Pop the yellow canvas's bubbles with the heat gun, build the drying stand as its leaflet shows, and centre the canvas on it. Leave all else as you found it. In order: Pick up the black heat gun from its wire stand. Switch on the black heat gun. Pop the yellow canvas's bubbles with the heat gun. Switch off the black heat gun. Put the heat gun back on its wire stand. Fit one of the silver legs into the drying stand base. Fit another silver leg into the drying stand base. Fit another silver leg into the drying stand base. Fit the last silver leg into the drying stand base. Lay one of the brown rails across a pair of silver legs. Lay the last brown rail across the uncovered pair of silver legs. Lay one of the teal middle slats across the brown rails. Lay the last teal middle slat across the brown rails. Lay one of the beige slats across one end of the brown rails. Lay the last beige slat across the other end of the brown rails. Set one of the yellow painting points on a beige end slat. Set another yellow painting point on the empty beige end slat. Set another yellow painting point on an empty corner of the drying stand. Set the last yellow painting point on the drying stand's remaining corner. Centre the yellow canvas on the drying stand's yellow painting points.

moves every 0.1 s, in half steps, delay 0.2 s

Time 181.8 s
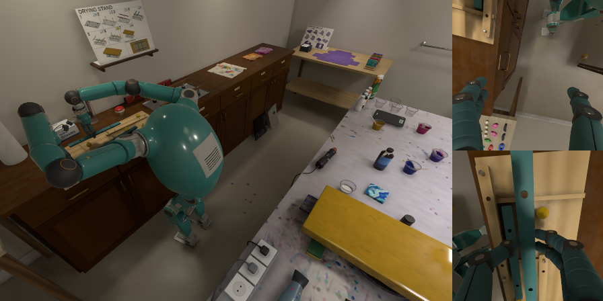C542 R309689500500600499423500564018t500482645i512517647m488517647e368639549 L324665421500600500588500453126t500575645i512426646m488426647e372630368

R554494593500526500500
R556500593501526498500
R556502593501526498500
R556502593501528498500e554494595
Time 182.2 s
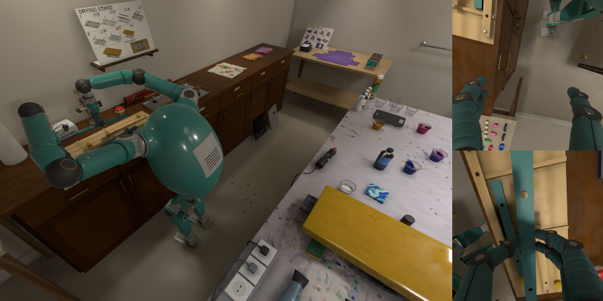C542 R321684521499600500437500578018t500482645i512517647m488517647e375635573 L324665421500600500588500453126t500575645i512426646m488426647e372630368

R556502593501528498500e560492586
R556502593501526498500e564492579
R556504593501526498500
R554500593501528498500
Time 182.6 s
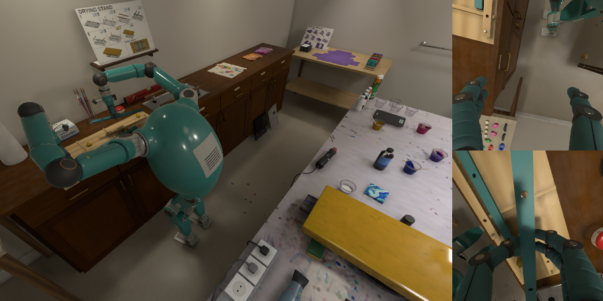C542 R332684539499600500452500588018t500482645i512517647m488517647e388634593 L324665421500600500588500453126t500575645i512426646m488426647e372630368

R554500593501528498500
R555500591501526498500
R557500591500526500500
R556502593500528500500
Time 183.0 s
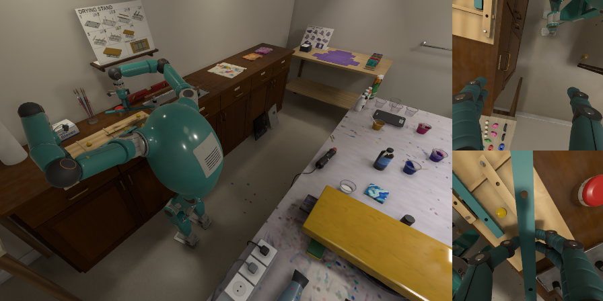C542 R346685562500600500474500597018t500482645i512517647m488517647e405634608 L324665421500600500588500453126t500575645i512426646m488426647e372629368

R554500593501528498500e587502538
R554500593501526498500e585500529
R555500591501526498500t500520492i500483494m500484494e587504525
R556500593501526498500e584502518
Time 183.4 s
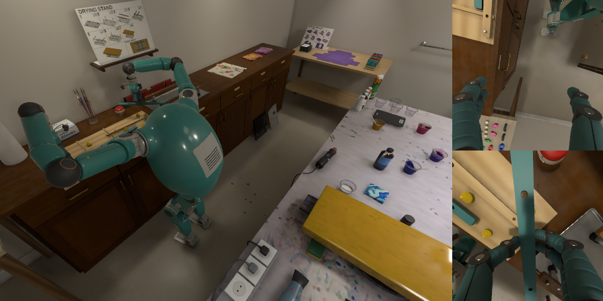C542 R358685583499600500494500600018t500482645i512517647m488517647e425635617 L324665421500600500588500453126t500575645i512426646m488426647e372630368

R556502593501526498500
R554502593502528501500
R554502593502528501500
R554500593501526498500t500519492i500484494m500485494
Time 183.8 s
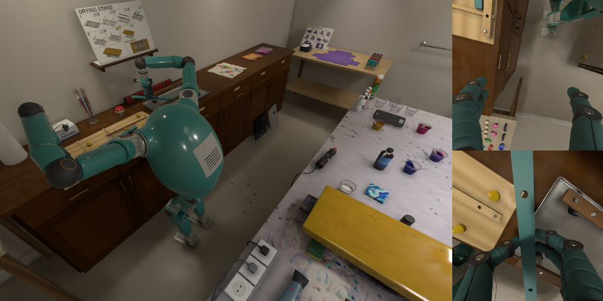C542 R370685604500600500515500599018t500482645i512517647m488517647e443637620 L324665421500600500588500453126t500575645i512426646m488426647e372630368

R554500593501526498500t500518492
R554500593502528501500
R557500591502528501500
R557500591501526498500
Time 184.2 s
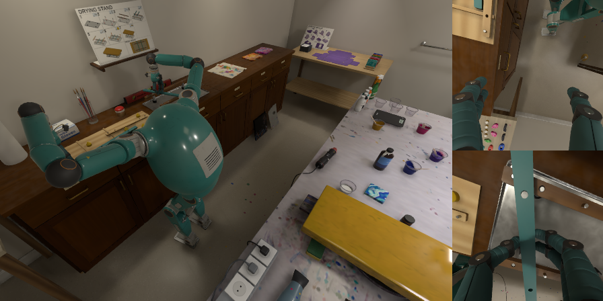C542 R382686624500600500535500594018t500482645i512517647m488517647e456638620 L324665421500600500588500453126t500575645i512426646m488426647e372630368

R554502593501526498500
R552502592502528501500
R550500584502524501500
R542500569500520500500
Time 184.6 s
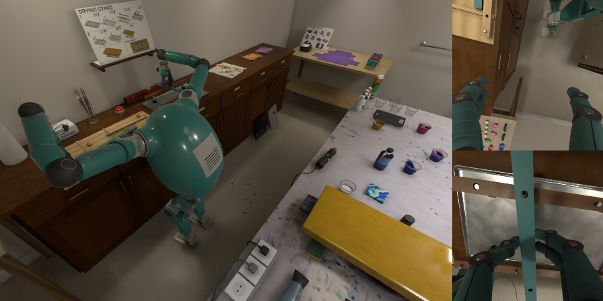C542 R393686642500600500552500586018t500482645i512517647m488517647e464639619 L324665421500600500588500453126t500575645i512426646m488426647e372630368

R527500546501514498500
R511500521
hold
R501500498502500501500
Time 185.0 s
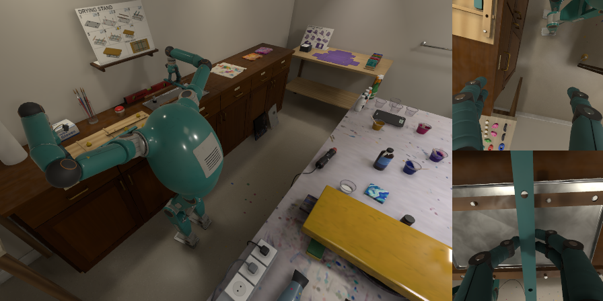C542 R401686656500600499563500578018t500482645i512517647m488517647e465640619 L324665421500600500588500453126t500575645i512426646m488426647e372630368

R501500498
hold
hold
hold
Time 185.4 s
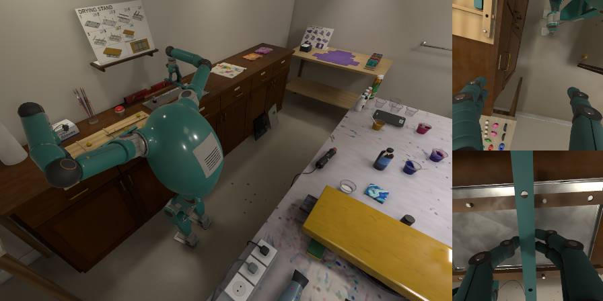C542 R401686656500600500563500578018t500482645i512517647m488517647e465640618 L324665421500600500588500453126t500575645i512426646m488426647e372630368

hold
R516504510
R531510523498500499500
R535516524
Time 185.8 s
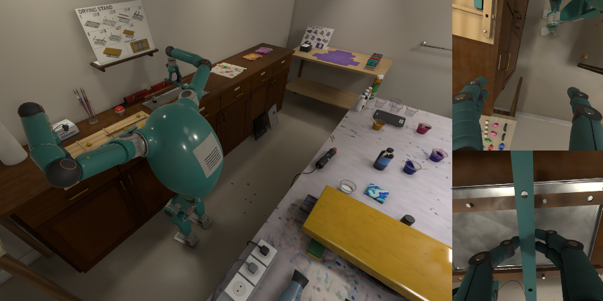C542 R401686656500600500562500578018t500482645i512517647m488517647e466640618 L324665421500600500588500453126t500575645i512426646m488426647e372630368

R526518517
R514516510
R505512503
R500512500
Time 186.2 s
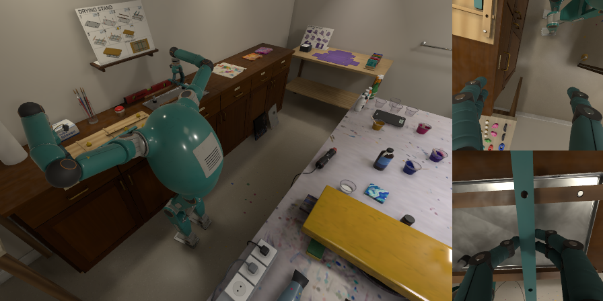C542 R408690660500600499563500578018t500482645i512517647m488517647e468640618 L324665421500600500588500453126t500575645i512426646m488426647e372630368

R500512500
R500514500
R500512500
R500508500
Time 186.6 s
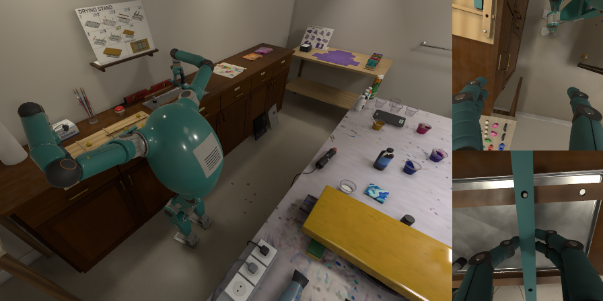C542 R408693660500600500563500578018t500482645i512517647m488517646e469640618 L324665421500600500588500453126t500575645i512426646m488426647e372630368

hold
hold
hold
Rt500509497i500492498m500492498
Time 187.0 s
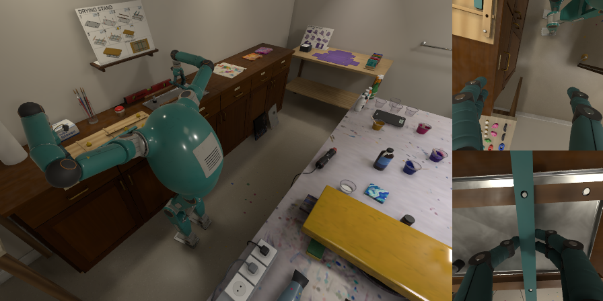C542 R408694660500600500563500578018t500482645i512517647m488517646e469640618 L324665421500600500588500453126t500575645i512426646m488426647e372630368

Rt500499500i500499500m500499500
Rt500499500i500501500m500501500
Rt500498500i500503500m500503500
Rt500497500i500504500m500504500
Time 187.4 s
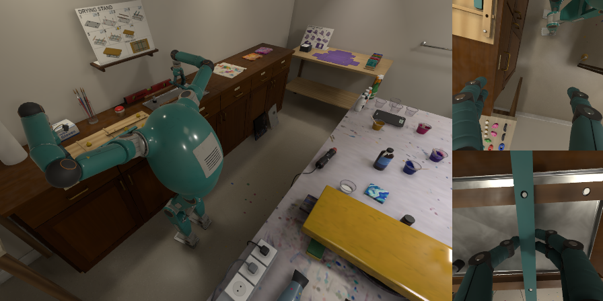C542 R408694660500600500563500578021t500480646i512518647m488518647e469640618 L324665421500600500588500453126t500575645i512426646m488426647e372630368

Rt500495500i500506500m500505500
Rt500497500
Rt500498500i500502500
hold
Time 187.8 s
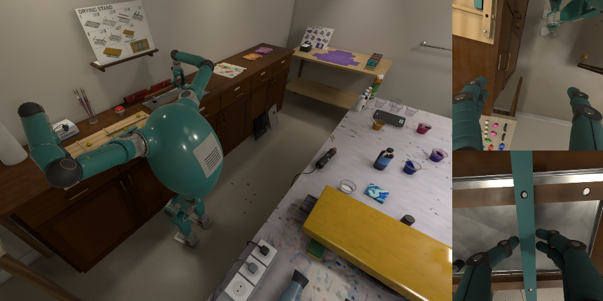C542 R408694660500600500563500578030t500476646i512523647m488522647e469640618 L324665421500600500588500453126t500575645i512426646m488426647e372630368

hold
hold
hold
R499484498
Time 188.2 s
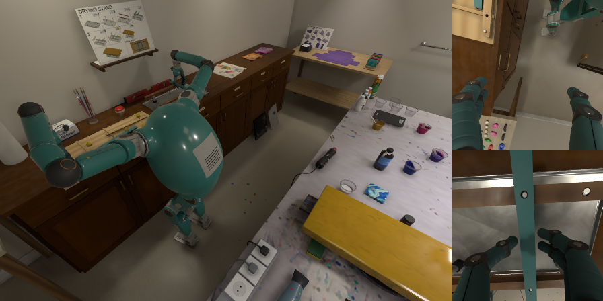C542 R408694660500600500563500578032t500475646i512524647m488524647e469640618 L324665421500600500588500453126t500575645i512426646m488426647e372630368

R499454496498498499500
R488444476500494500500
R470458442500486500500
R457476418501478498500
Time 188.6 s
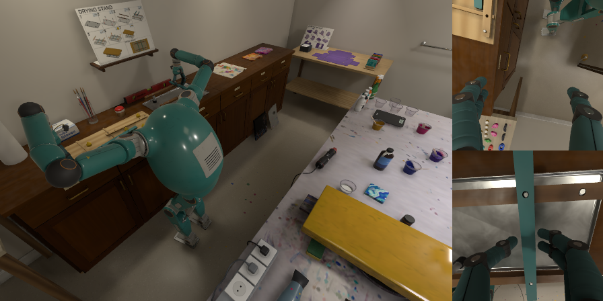C542 R407686658500600499561501579032t500475646i512524647m488524647e468640617 L324665421500600500588500453126t500575645i512426646m488426647e372630368

R452490409501474498500
R450498406498472499500
R450502406498472499500
R450502406500472500500e470492504
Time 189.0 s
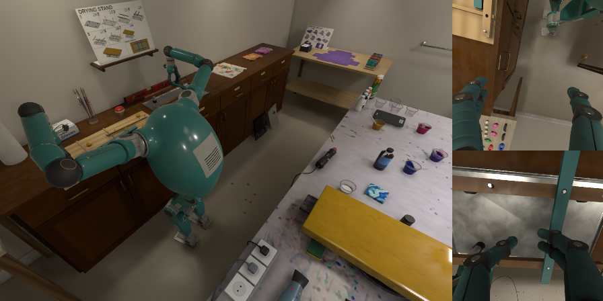C542 R398683641501600500548499588032t500475646i512524647m488524647e467639618 L324665421500600500588500453126t500575645i512426646m488426647e372630368

R450502406498472499500e464490505
R450500406498472499500
R452502407498472499500
R450500406498470499500
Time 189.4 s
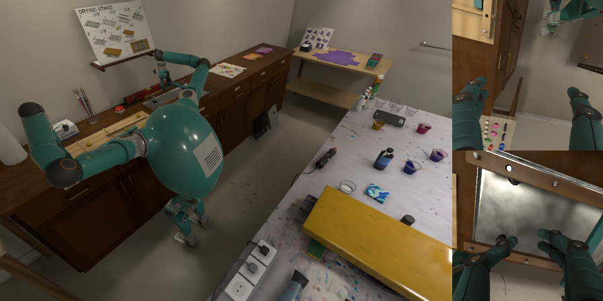C542 R387683621502600500528499596032t500475646i512524647m488524647e459638619 L324665421500600500588500453126t500575645i512426646m488426647e372630368

R450502406500470500500
R450502406500472500500
R452500407498472499500
R452500407498472499500e418486489
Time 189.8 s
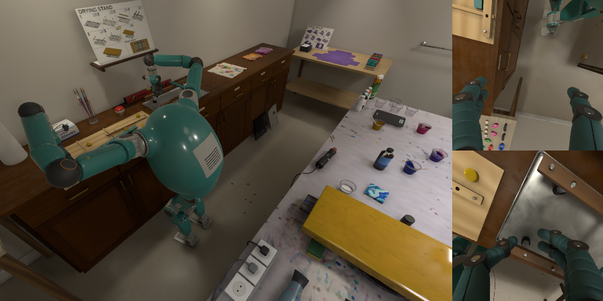C542 R376683600502600501505499600032t500475646i512524647m488524647e444636620 L324665421500600500588500453126t500575645i512426646m488426647e372630368

R450502406500472500500
R450502406500472500500
R450504406499472498500
R450500406498472499500
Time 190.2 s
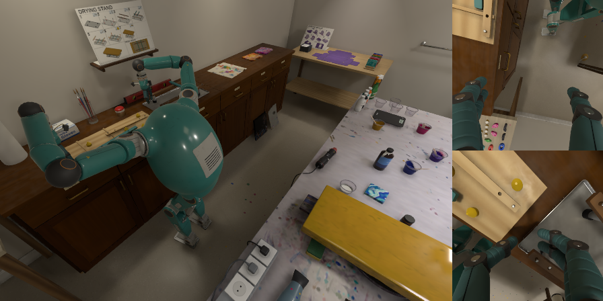C542 R364684576503600502481499598032t500475646i512524647m488524647e424634616 L324665421500600500588500453126t500575645i512426646m488426647e372630368

R450500406500470500500e412490456
R452500407500470500500e416488449
R450500406498472499500
R450502406498472499500
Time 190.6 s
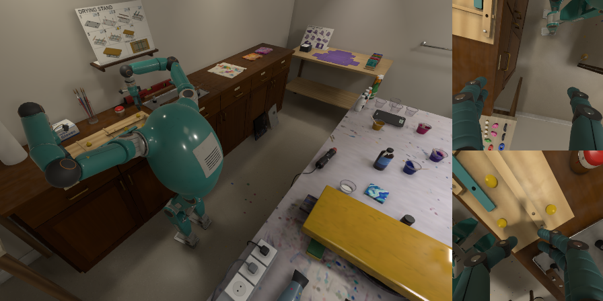C542 R354684555504600503460499591032t500475646i512524647m488524647e404632606 L324665421500600500588500453126t500575645i512426646m488426647e372630368

R450500406499472502500
R450502406499472502500
R453502405500472500500
R452502407500472500500e440500414
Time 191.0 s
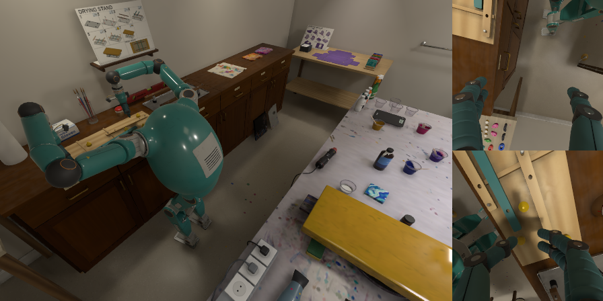C542 R344684537503600503443499582032t500475646i512524647m488524647e387633591 L324665421500600500588500453126t500575645i512426646m488426647e372630368

R450500406500470500500e451498413
R455516414498474499500e454508415
R462544424498482499500
R471562445499490502500
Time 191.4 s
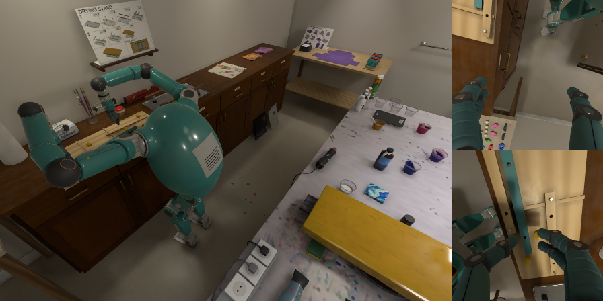C542 R332686514504600504425500566032t500475646i512524647m488524647e375634572 L324665421500600500588500453126t500575645i512426646m488426647e372630368

R481564464
R491546481
R498522493
hold
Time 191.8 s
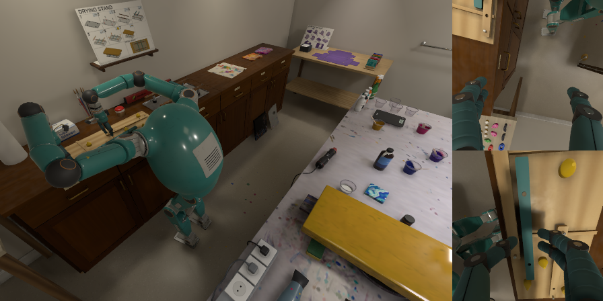C542 R328698505503600504422500563032t500475646i512524647m488524647e370641563 L324665421500600500588500453126t500575645i512426646m488426647e372630368

hold
hold
hold
R492518506500498500500
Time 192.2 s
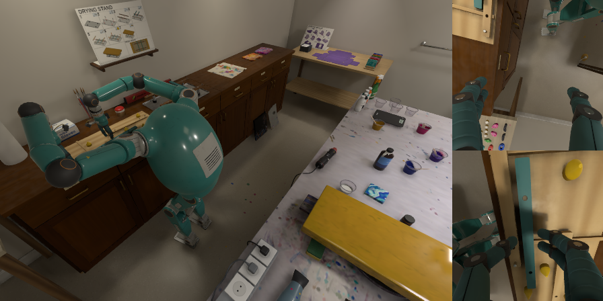C542 R328699505503600504422500563032t500475646i512524647m488524647e370641563 L324665421500600500588500453126t500575645i512426646m488426647e372630368

R487536511
R492538508499498498500
R497528503
R495516505
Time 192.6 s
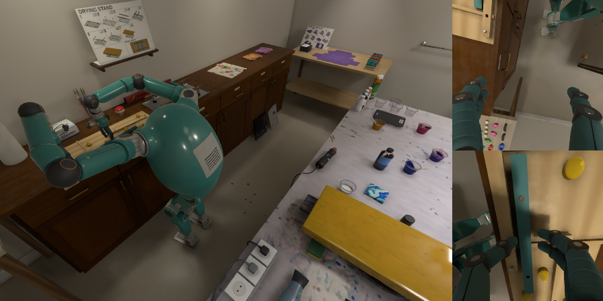C542 R326704506503600504422500562032t500475646i512524647m488524647e369645564 L324665421500600500588500453126t500575645i512426646m488426647e372630368

R487504509
R484502512i500500499
R486502513
R492490506
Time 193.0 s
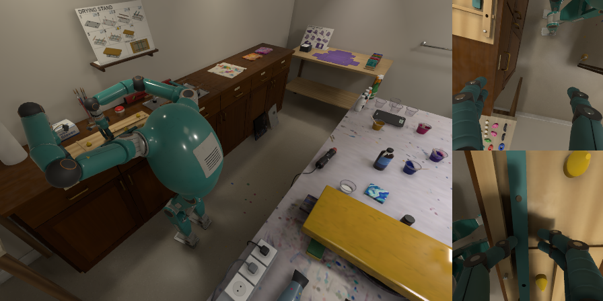C542 R324706507504600503421501562033t500474646i512524647m488524647e369646564 L324665421500600500588500453126t500575645i512426646m488426647e372630368

R500480500
R510480492e503478497
R516486488e503480497
R510492492e501492498
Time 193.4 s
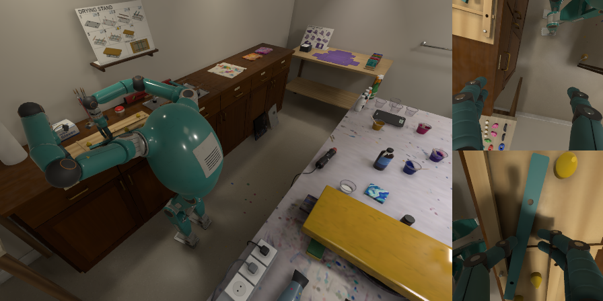C542 R323704508504600503421501562032t500475646i512524646m488524647e369644564 L324665421500600500588500453126t500575645i512426646m488426647e372630368

hold
hold
hold
hold
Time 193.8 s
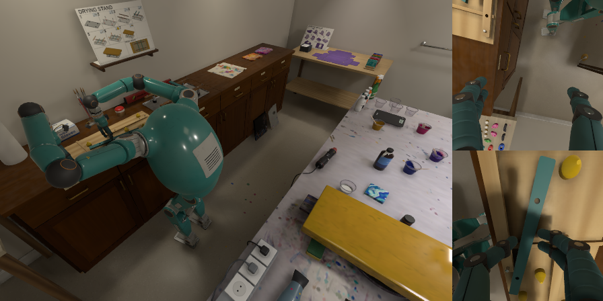C542 R325702507504600504421501562032t500475646i512524646m488524647e369643564 L324665421500600500588500453126t500575645i512426646m488426647e372630368

R500504500502512501500t500501500
R500506500501524502500
R500508500501530502500
R499510502502528501500
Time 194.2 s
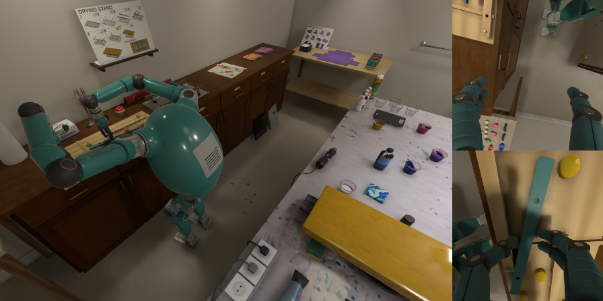C542 R325703507503600504427500568032t500475645i512524646m488524647e369643564 L324665421500600500588500453126t500575645i512426646m488426647e372630368

R499514502500522500500
R500518500500516500500
R500522500500510500500
R500524500
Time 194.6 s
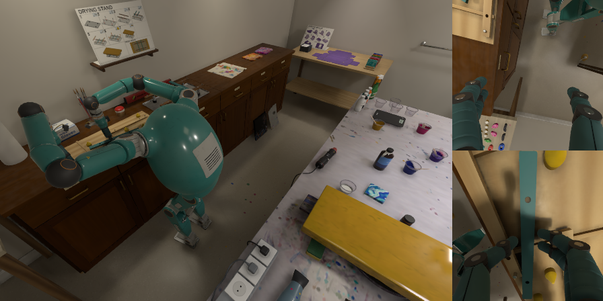C542 R325705507504600504439499579031t500476645i512524646m488524647e369644564 L324665421500600500588500453126t500575645i512426646m488426647e372630368

hold
R500504500
R500500500
hold
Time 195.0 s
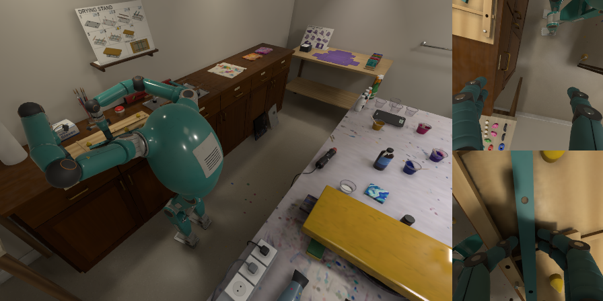C542 R325709507504600504442499581031t500476645i512524646m488524647e369646564 L324665421500600500588500453126t500575645i512426646m488426647e372630368

Rt500504500i500496500m500495499
Rt500505500m500494499
Rt500505500i500496500m500494500
Rt500505500i500496500m500495500
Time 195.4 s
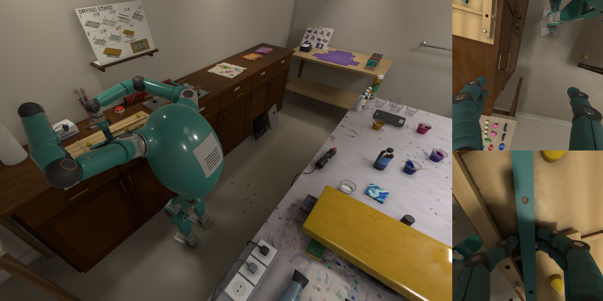C542 R325709507504600504442499581026t500479645i512521646m488521646e369646564 L324665421500600500588500453126t500575645i512426646m488426647e372630368

Rt500501500i500496500m500501500
Ri500495500m500501500
Rt500510496i500494498m500492497
Rt500520491i500487495m500484494
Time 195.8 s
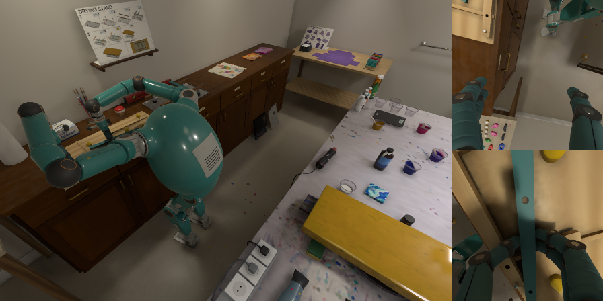C542 R325709507504600504442499581022t500480646i512519647m488520647e369646564 L324665421500600500588500453126t500575645i512426646m488426647e372630368

Rt500526487i500482492m500480492
Rt500524489
hold
hold
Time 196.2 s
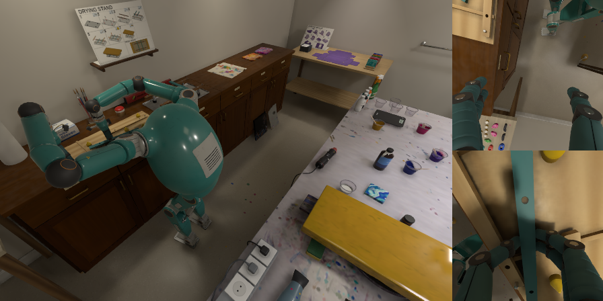C542 R325709507504600504442499581018t500483645i512518646m488518646e369646564 L324665421500600500588500453126t500575645i512426646m488426647e372630368

hold
hold
R500494500
R500468500
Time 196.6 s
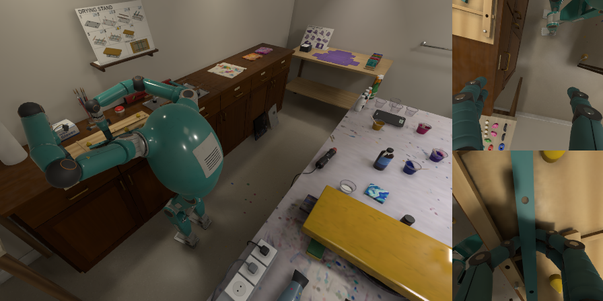C542 R325709507504600504442499581018t500483645i512518646m488518646e369646564 L324665421500600500588500453126t500575645i512426646m488426647e372630368

R500438500
R500420500
R501416504e510452492
R513426530500506500500
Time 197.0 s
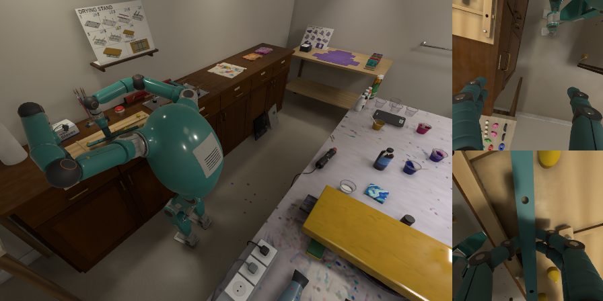C542 R325700507504600504441499581018t500483645i512518646m488518646e370640564 L324665421500600500588500453126t500575645i512426646m488426647e372630368

R528440557500514500500
R541466581500520500500
R545486595500524500500
R548498600500528500500e558490594
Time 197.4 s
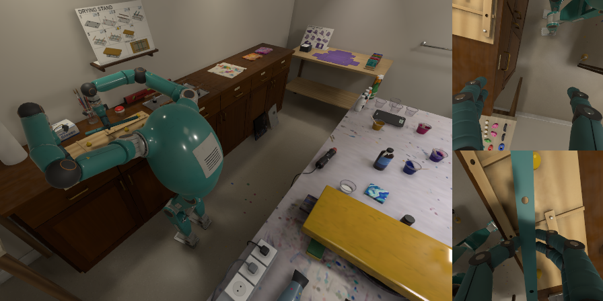C542 R330684519503600503449499586018t500483645i512518646m488518646e376633574 L324665421500600500588500453126t500575645i512426646m488426647e372630368

R549502598500528500500
R549502598502528501500
R548502600502528501500
R548500600500528500500
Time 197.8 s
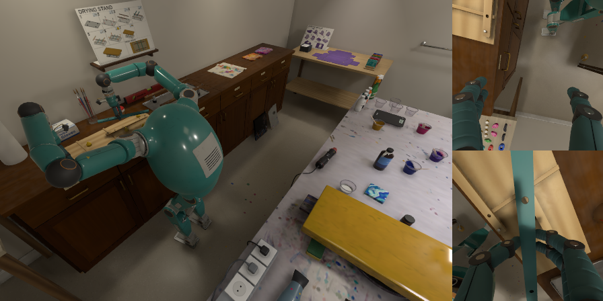C542 R339684538503600502466499594018t500483645i512518646m488518646e390632594 L324665421500600500588500453126t500575645i512426646m488426647e372630368

R551502598500528500500
R551502598500528500500
R549500598500528500500e587500548
R547500597500528500500
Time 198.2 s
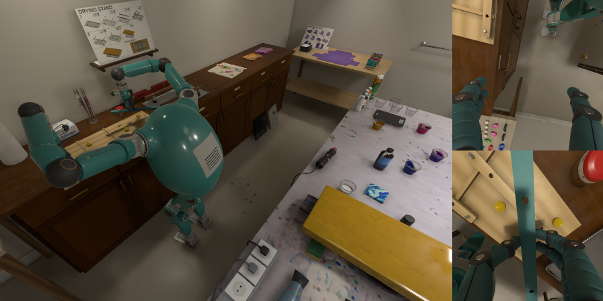C542 R352685562502600502490499599018t500483645i512518646m488518646e408634609 L324665421500600500588500453126t500575645i512426646m488426647e372630368

R549500598500528500500
R548502600500528500500
R548502600500526500500
R549500598502526501500
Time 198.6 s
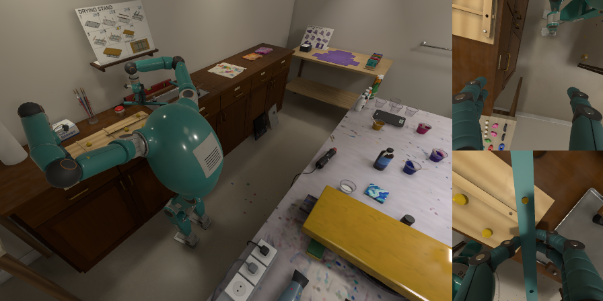C542 R362685584502600501511499599018t500483645i512518646m488518646e428635618 L324665421500600500588500453126t500575645i512426646m488426647e372630368

R549500598502528501500
R548502600500528500500
R548502600500528500500e564502500
R549500598502528501500e559500497
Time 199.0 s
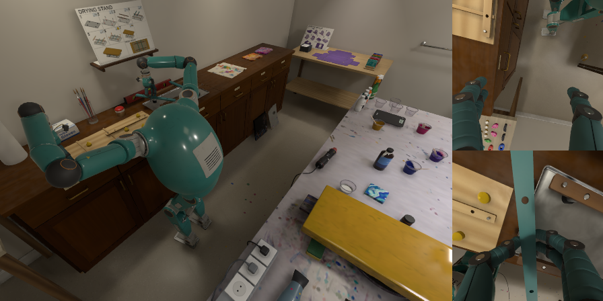C542 R372685604501600500529499596018t500483645i512518646m488518646e445637620 L324665421500600500588500453126t500575645i512426646m488426647e372630368

R547500597502528501500e550504497
R549502598500528500500
R547502595500528500500
R540500583502524501500t500522490i500481492
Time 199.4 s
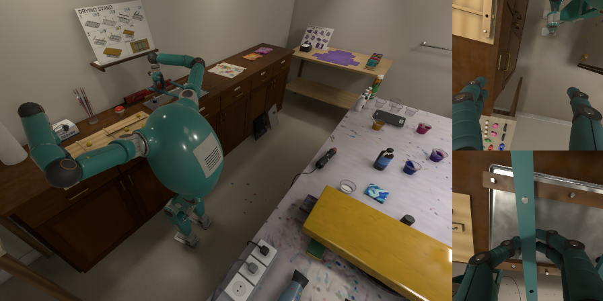C542 R384686628500600500551500586018t500483645i512518646m488518646e457638620 L324665421500600500588500453126t500575645i512426646m488426647e372630368

R531500564502518501500
R516500535
R505500512
hold
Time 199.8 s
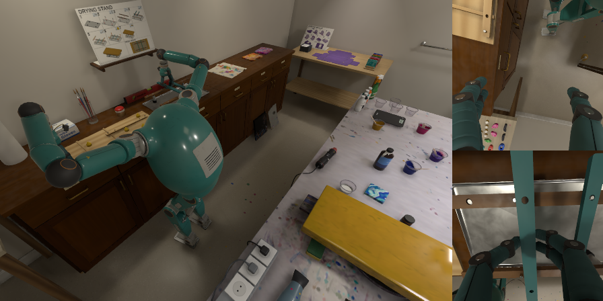C542 R390686642500600500563500578018t500483645i512518646m488518646e461639619 L324665421500600500588500453126t500575645i512426646m488426647e372630368

hold
R501500498500502500500
hold
hold
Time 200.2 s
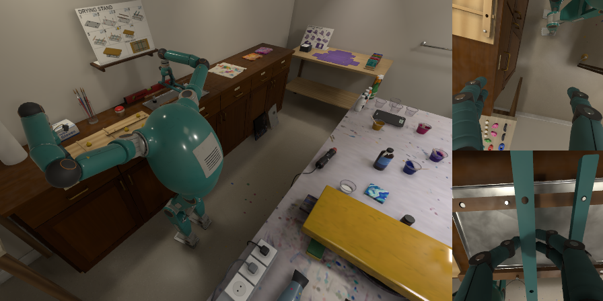C542 R391686642500600500563500578018t500483645i512518646m488518646e461639619 L324665421500600500588500453126t500575645i512426646m488426647e372630368

hold
R488506484501500498500
R475512469499500498500
R475514469499500498500
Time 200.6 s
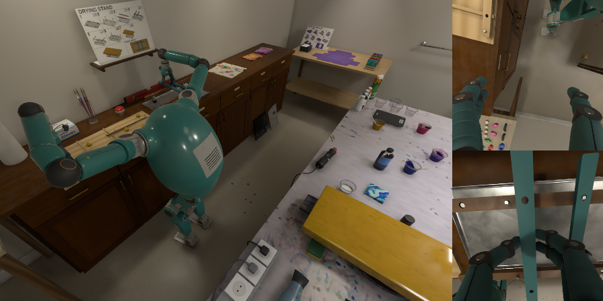C542 R391686642500600500563500577018t500483645i512518646m488518646e460639619 L324665421500600500588500453126t500575645i512426646m488426647e372630368

R481514476499500498500
R491514487
R497514495
R501514498
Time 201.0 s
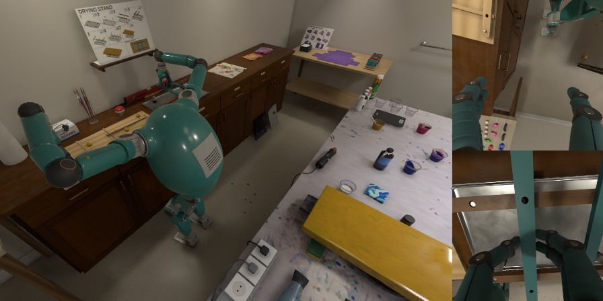C542 R386689636502600499563499578018t500483645i512518646m488518646e457639620 L324665421500600500588500453126t500575645i512426646m488426647e372630368

R500514500
R500512500
R500512500
R500508500
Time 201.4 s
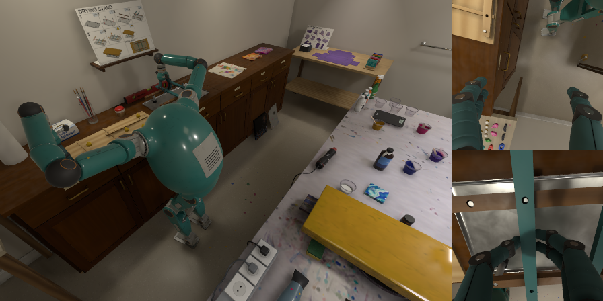C542 R386693636502600499563499577018t500483645i512518646m488518646e457640620 L324665421500600500588500453126t500575645i512426646m488426647e372630368

hold
hold
Rt500517493i500485494m500485495
Rt500506498i500495498m500495498
